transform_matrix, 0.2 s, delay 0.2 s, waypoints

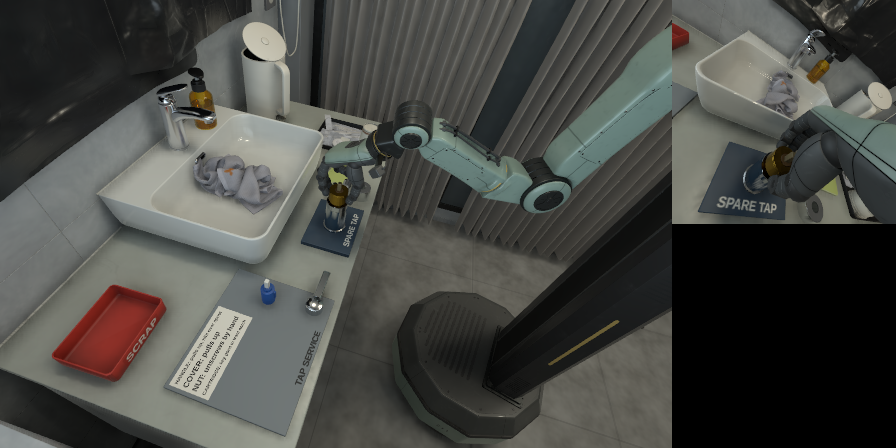R 572 235 132, 0 0 -100, 100 -5 0, 42, tips 20 24 149, 31 86 151, 9 86 151, -14 49 79. Base. Camera 316 792 684, 28 -62 -74, -86 -50 10
matrix: 0.048 0.999 0.005 0.572 0.999 -0.048 -0.001 0.235 -0.001 0.005 -1.000 0.132; gripper: 0.042; thumb: 0.020 0.024 0.149; index: 0.031 0.086 0.151; middle: 0.009 0.086 0.151; ring: -0.014 0.049 0.079
base: 0.000 0.000 0.000

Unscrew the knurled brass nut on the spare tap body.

matrix: 0.018 1.000 0.004 0.571 1.000 -0.018 -0.002 0.235 -0.002 0.004 -1.000 0.132; gripper: 0.024; thumb: 0.022 0.053 0.142; index: 0.030 0.072 0.147; middle: 0.007 0.074 0.146; ring: -0.014 0.049 0.074
